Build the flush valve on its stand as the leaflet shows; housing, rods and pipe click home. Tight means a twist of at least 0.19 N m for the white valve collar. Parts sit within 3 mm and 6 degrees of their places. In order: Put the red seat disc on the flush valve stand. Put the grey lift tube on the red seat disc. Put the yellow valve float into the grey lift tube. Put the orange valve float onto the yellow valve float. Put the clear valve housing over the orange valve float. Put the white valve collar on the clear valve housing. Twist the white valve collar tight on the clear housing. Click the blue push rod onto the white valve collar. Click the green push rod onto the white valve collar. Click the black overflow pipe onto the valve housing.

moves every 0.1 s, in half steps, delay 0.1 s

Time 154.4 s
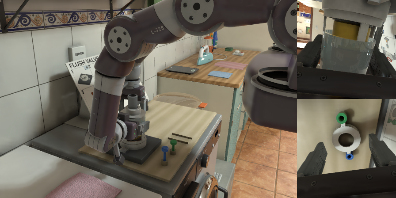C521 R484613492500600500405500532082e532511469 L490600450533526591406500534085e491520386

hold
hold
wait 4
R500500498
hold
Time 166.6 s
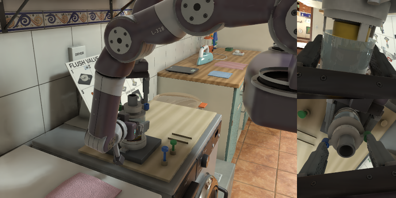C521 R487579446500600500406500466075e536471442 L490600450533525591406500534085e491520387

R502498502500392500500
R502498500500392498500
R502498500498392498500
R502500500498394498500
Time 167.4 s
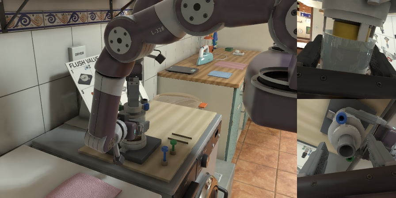C521 R487579446500600500534500406075e536471442 L490600450533525591406500534085e491520387

R502520500500458500500
R500528500
R500526500500500500500
R502518500
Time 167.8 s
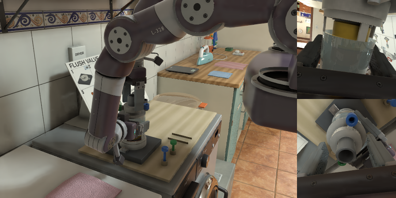C521 R487584446500600500551500414075e534475442 L490600450533525591406500534085e491520387

hold
hold
hold
R502498502500500500460
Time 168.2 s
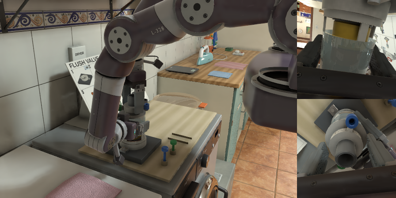C521 R487585446500600500551500414075e534476442 L490600450533525591406500534085e491520387

R502498502500500500460
R502498500500500500460
R502498500500500500490
R502498500500524500490
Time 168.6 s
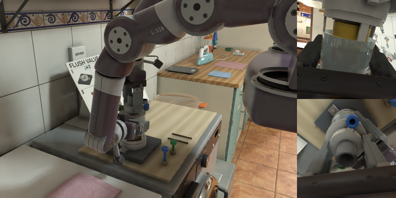C521 R487585446500600500551500414059e534475442 L490600450533525591406500534085e491520386

R502500500500564500490
R502500500502596502500
R502500500502606502500
R502500500502608500500
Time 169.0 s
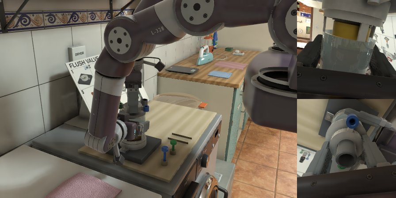C521 R487585447500600500493500400059e534476442 L490600450533525591406500534085e491520386

R502500500502606500500
R502500500502606500500
R502500500502608500500
R502500498502608500500
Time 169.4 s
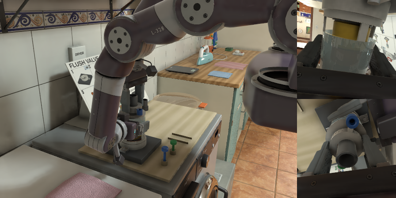C521 R487585447500600499425499434059e534476442 L490600450533525591406500534085e491520386

R502500498502608500500
R502500498502608498500
R502500498502606498500
R502500498502606498500
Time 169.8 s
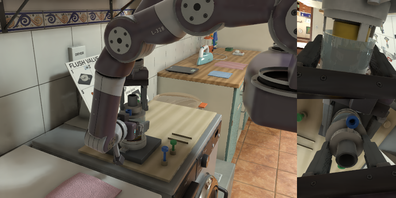C521 R488585447499600500400499506059e534476442 L490600450533525591406500534085e491520386

R502500498502608498500
R500500498500608498500
R500500498500606500500
R500500498500606500500
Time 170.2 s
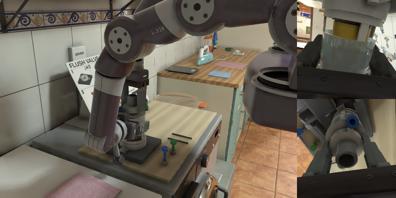C521 R488585447500600500433500575059e534476442 L490600450533525591406500534085e491520386

R500500498500608500500
R500500498500584500500
R500500498500542500500
hold
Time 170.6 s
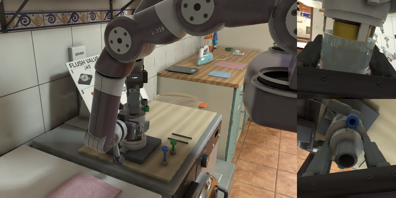C521 R488585447500600500485500599059e534476442 L490600450533525591406500534085e491520386

hold
R500500500500500500516
hold
hold
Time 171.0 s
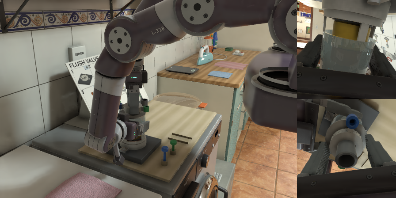C521 R487585447500600500486500599075e534476442 L490600450533525591406500534085e491520386

hold
R502496500
R502484500
R502472500
R500468500
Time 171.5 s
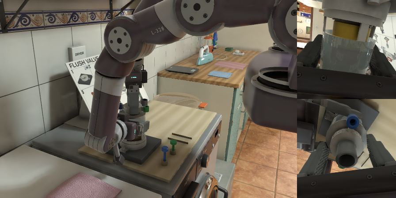C521 R488583446500600500485500599075e535474442 L490600450533525591406500534085e491520386

R500474500500492500500
R502486500500456500500
R502494500500418500500
R502500500500398500500
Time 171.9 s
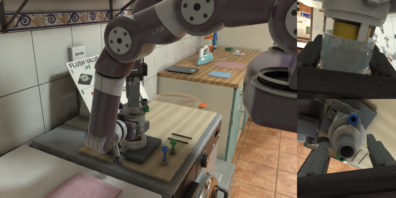C521 R487579446500600500465500594075e536472442 L490600450533525591406500534085e491520386

R502500502498394498500
R502500502498394498500
R502498502498394500500
R502498500500394500500
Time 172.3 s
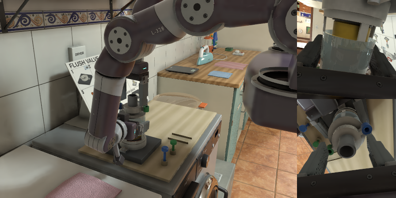C521 R487579446501600500410501543075e536472442 L490600450533525591406500534085e491520386

R502498500500394500500
R502500500498394500500
R502500500498394500500
R502498500500396500500
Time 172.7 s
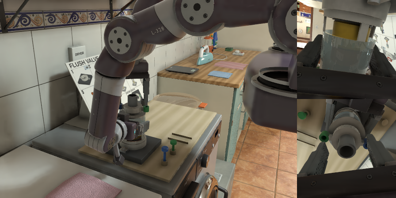C521 R487579446500600500405500468075e536472442 L490600450533525591406500534085e491520386

R502498500500394500500
R502498500500394498500
R500500502500394498500
R500500502498394500500
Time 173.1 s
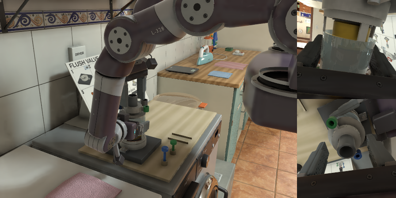C521 R487579446500600501454501411075e536472442 L490600450533525591406500534085e491520386

R502498500498394500500
R502498500500394500500
R502498500500394500500
R502500500500394500500
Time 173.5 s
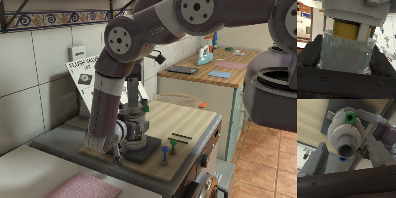C521 R487579446500600500530500404075e536472442 L490600450533525591406500534085e491520386

R502498500500394498500
R502498500500394498500
R502498500498394500500
R502500502498396500500
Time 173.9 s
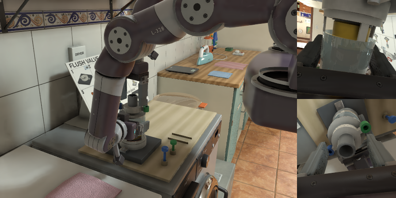C521 R487579446500600500588500452075e536472442 L490600450533525591406500534085e491520386

R502500502500396500500
R502498500500394500500
R502498500498394500500
R502498500498394500500
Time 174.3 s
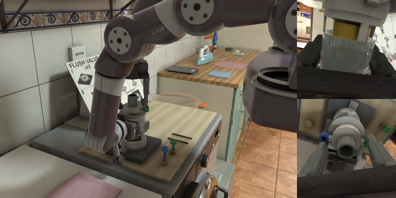C521 R488579446500600500596500527075e536472442 L490600450533525591406500534085e491520386

R500500500500394500500
R500500500500394500500
R502502500498400500500
R502512502498436500500
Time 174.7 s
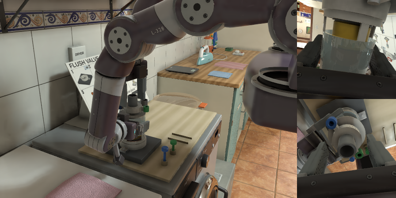C521 R487579446500600500551500586075e536472442 L490600450533525591406500534085e491520387

R502524502
R502528500
R502522500
R502512500
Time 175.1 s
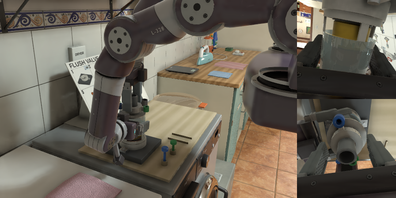C521 R487584446501600500533500594075e534476442 L490600450533525591406500534085e491520386

hold
hold
R502498500500500500460
R502500500500500500460
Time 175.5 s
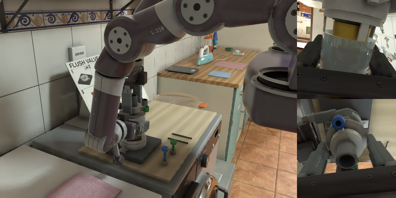C521 R487585446500600500534500594074e534476442 L490600450533525591406500534085e491520386

R502500500500500502460
R502500500500500502490
R502500500500506500490
R502500500500542500490
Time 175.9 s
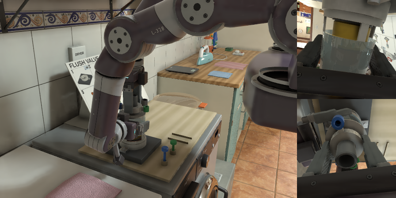C521 R488585447500600500534500594059e535476442 L490600450533525591406500534085e491520386

R502500500500580500500
R500500500500602500500
R500500500502604500500
R500500500502604500500
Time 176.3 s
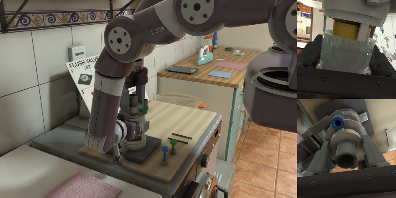C521 R487585447500600499580500560059e535476442 L490600450533525591406500534085e491520386

R500500500502604500500
R500500500502606500500
R500500500502606500500
R500500500502604500500
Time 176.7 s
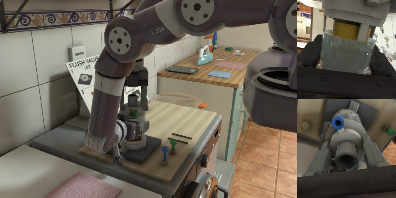C521 R487585447500600500599500488059e535476442 L490600450533525591406500534085e491520386

R500500500500604500500
R500500500500604500500
R500500500500604500500
R500500500502604500500
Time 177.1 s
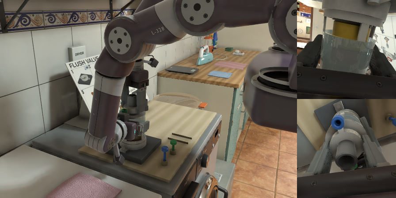C521 R488585447500600500564500423059e535477442 L490600450533525591406500534085e491520386

R500500500502604500500
R500500500502604502500
R500500500502606502500
R500500500502606502500
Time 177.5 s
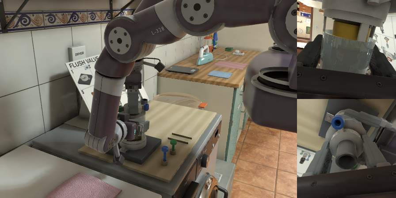C521 R488585447500600500493500400059e534477442 L490600450533525591406500534085e491520386

R500500500502604502500
R500500500504604500500
R500500500504604500500
R502500500504604500500
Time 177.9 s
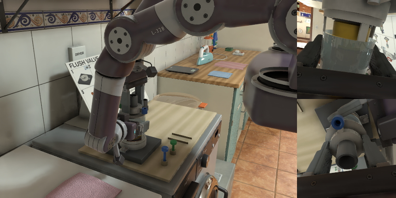C521 R487585447500600499426499433059e535477442 L490600450533525591406500534085e491520386

R502500500502604500500
R502500500502606498500
R502500500502606498500
R502500500502604498500
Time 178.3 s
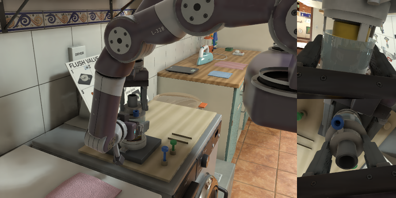C521 R487585447500600500400500503059e535477442 L490600450533525591406500534085e491520386

R502500500502598498500
R502500500500562498500
R502500500500524500500
hold
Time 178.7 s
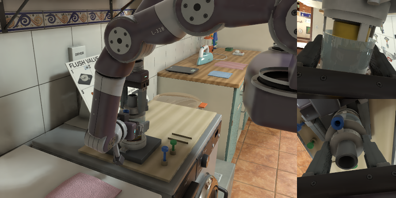C521 R488586447500600500416500555059e535477442 L490600450533525591406500534085e491520386

hold
R502500500500502500516
hold
hold
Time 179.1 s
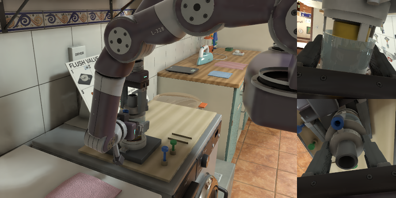C521 R488586447500600500417500556075e535477442 L490600450533525591406500535085e491520386

hold
R502498500
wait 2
R502468500
R502436500
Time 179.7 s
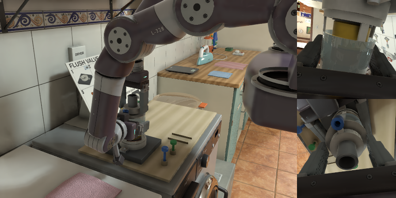C521 R488584446500600500417500556075e535475442 L490600450533525591406500534085e491520386

R508410494
R516406488500498498469
R520430484500484498500
R522466480500468498500
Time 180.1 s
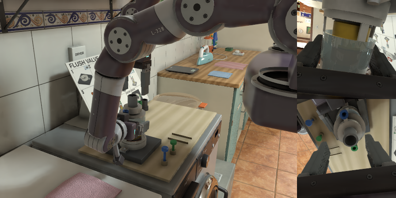C521 R490567444500600500415500552043e542463440 L490600450533525591406500534085e491521386

R526492476498462498500
R530500474498460500500
R534506472500460500500
R536508472500460500500
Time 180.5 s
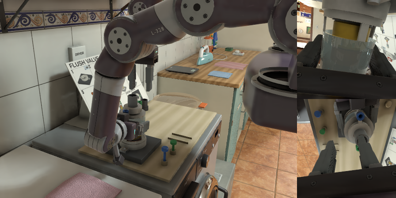C521 R496566439500600500403500526044e545460437 L490600450533525591406500534085e491520386

R536510472500462498500
R534512470498462498500
R534514472498460500500
R532516474500460500500
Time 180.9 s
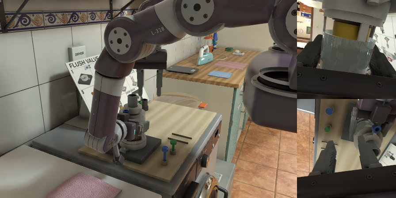C521 R503569433500600500400500497044e547458434 L490600450533525591406500534085e491521386

R530516476500462500500
R528518476498462498500
R526522478498460498500
R524526480500460500500
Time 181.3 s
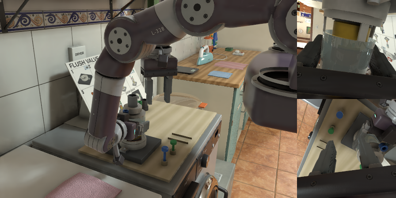C521 R508573427500600500405500469044e548459431 L490600450533525591406500534085e491521386

R522528484500462500500
R520530486498462500500
R516536488498460500500
R514540490500460500500
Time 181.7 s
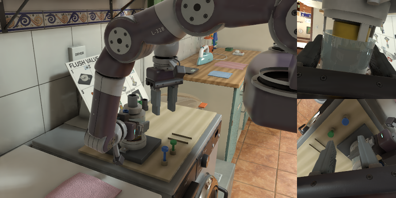C521 R512580424500600500418500443044e546462428 L490600450533525591406500534085e491521386

R510542492500462500500
R510548494500462500500
R506552498498460500500
R504554500498460500500
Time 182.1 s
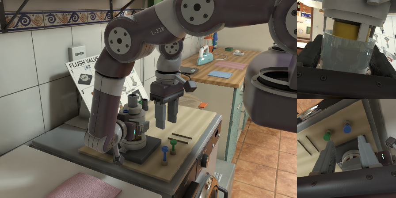C521 R513591423501600500437501422044e542470427 L490600450533525591406500534085e491520386

R502554500500462502500
R502550500500466502500
R502538500500474502500
R502526500500482500500
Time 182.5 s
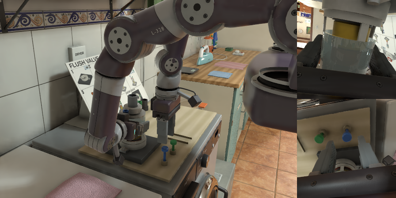C521 R514601423500600501458501409044e538478426 L490600450533525591406500534085e491520386

R502512500500490500500
hold
hold
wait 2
R500500502
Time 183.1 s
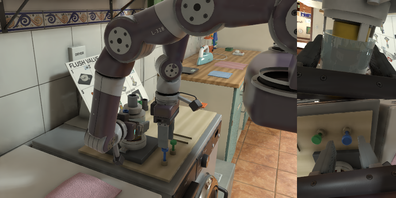C521 R514603423500600501462501407044e538480426 L490600450533525591406500534085e491520386

hold
hold
R502498502
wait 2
R502516500
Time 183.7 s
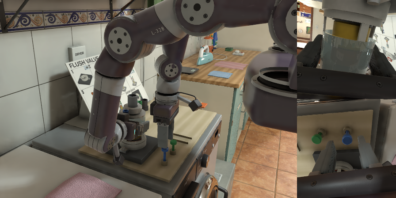C521 R513603423500600501462501407044e537480426 L490600450533525591406500534084e491520386

R500532500
R500534500
R502524500
R502514500
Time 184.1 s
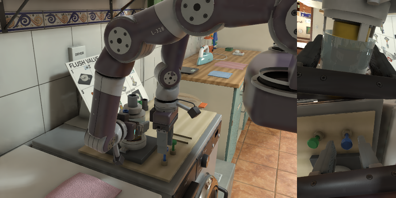C521 R513609423500600501462501407044e536486426 L490600450533525591406500534084e491520386

hold
hold
R502498502498500502460
R502498502498500500460
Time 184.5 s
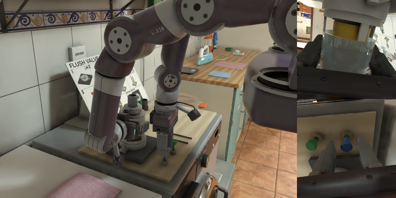C521 R513610423500600500462500407026e535486426 L490600450533525591406500534084e491520386

R502498500500500500474
hold
hold
hold
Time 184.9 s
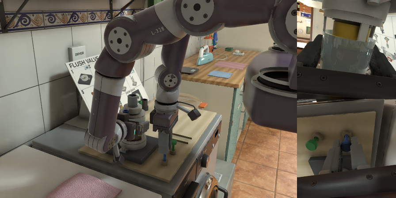C521 R513610423500600500462500407020e535486426 L490600450533525591406500534084e491520386

R502482502
R502464502
R502448500
R502438500
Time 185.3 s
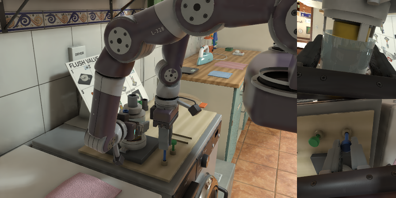C521 R513604423499600500462500407020e537481426 L490600450533525591406500534084e491520386

R500420502
R496406504500498500500
R484402508500500498500
R470406514500504498500
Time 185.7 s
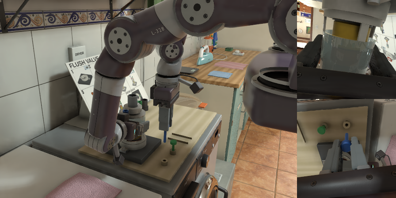C521 R512585424499600500463500407020e544466428 L490600450533525591406500534084e491521386

R452416522500506498500
R438426528502508500500
R426438534502508500500
R420450536500508500500
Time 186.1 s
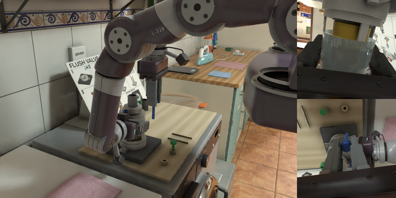C521 R500570429500600500458500409020e546460432 L490600450533525591406500534084e491521386

R418466536500508500500
R424484536500508500500
R442500528502506502500
R462510518
